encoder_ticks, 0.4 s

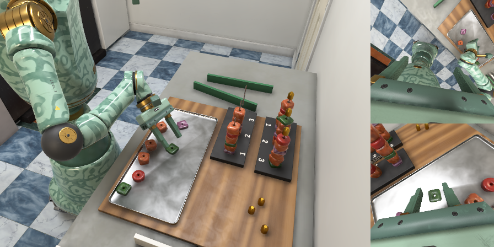R joints 23 58 -46 129 52 -128 -32, 402 -380 891, 45 -54 -71, -78 -63 -1, 48. L joints 132 1 -87 88 164 -115 127, 342 -67 1237, 0 0 -100, 0 -100 0, 110. Torso joints 346. Base. Camera 340 -984 1539, 12 71 -69, 98 -17 0
2304,2705,1520,3517,2637,587,1687,48,3552,2062,1053,3051,3914,739,3495,110,346,0,0,2048

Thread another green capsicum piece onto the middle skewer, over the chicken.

2303,2694,1509,3496,2618,606,1682,48,3552,2062,1053,3050,3913,739,3495,110,346,0,0,2048
